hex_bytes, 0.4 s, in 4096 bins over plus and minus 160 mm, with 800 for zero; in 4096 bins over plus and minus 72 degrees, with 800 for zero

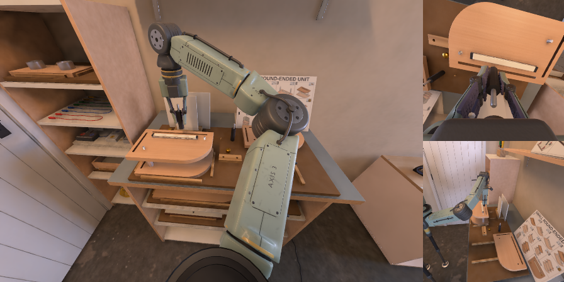R -121 277 468, 0 100 0, -99 0 -12, 20. Base. Head 5 40. Camera 489, 0 64 77, 100 0 0

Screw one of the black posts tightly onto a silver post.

A0CD028157FE7FF426FFE800800800800800
